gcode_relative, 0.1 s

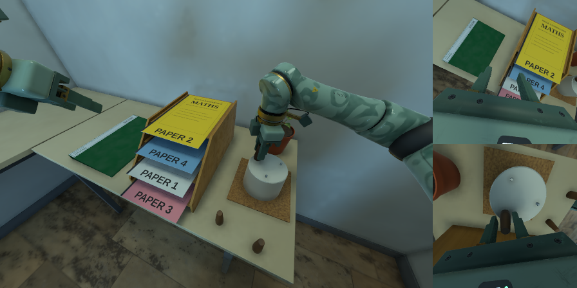R 513 -203 137, 0 1 -100, -99 16 1, 32. L 552 231 315, 62 -19 -76, -31 -95 -2, 55. Base. Head -9 43. Camera 217 -14 468, 73 -12 -68, -16 -99 0

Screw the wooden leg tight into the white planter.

T1 G91 G1 X0.4 Y0.5 Z0.3 A-0.1 B0.0 C11.6 S31.7
